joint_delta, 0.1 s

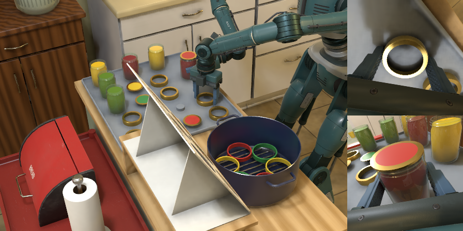R joints 71 39 -114 111 -17 -92 -63, 536 -198 61, 95 -25 -18, -25 -97 0, 67. L joints 97 -6 -128 54 -61 64 82, 548 -15 19, 2 1 -100, -51 86 0, 71. Torso joints 431. Base. Camera 1271 1411 1141, -31 -74 -60, -91 41 -5

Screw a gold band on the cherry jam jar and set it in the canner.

R499500499499500501501488 L507502503505502504501487
